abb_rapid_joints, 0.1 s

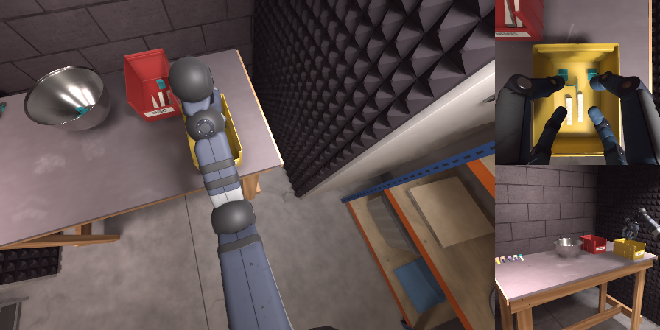R joints 0 53 81 0 -107 135, 624 4 164, 47 0 -88, -62 -71 -33, 50, tips 0 -34 147, 33 0 147, 0 33 146, -33 0 147. Torso joints 529. Base. Camera 254 -16 613, 35 -11 -93, -29 -96 0
MoveAbsJ [-0.4,53.4,81.4,0.2,-107.0,135.1], vmax, fine, tool0;
g_MoveTo 50.1;
Set_thumb [0.0,-33.6,146.6];
Set_index [32.7,0.1,147.0];
Set_middle [0.2,32.5,146.3];
Set_ring [-33.0,0.2,146.6];
Set_torso [529.4];
Set_base [0.0,0.0,0.0];

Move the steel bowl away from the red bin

MoveAbsJ [-0.3,63.9,61.2,0.1,-100.5,135.1], vmax, fine, tool0;
g_MoveTo 50.5;
Set_thumb [0.0,-33.4,146.6];
Set_index [32.6,0.0,147.0];
Set_middle [0.3,32.6,146.3];
Set_ring [-32.9,0.1,146.7];
Set_base [0.0,0.1,0.0];
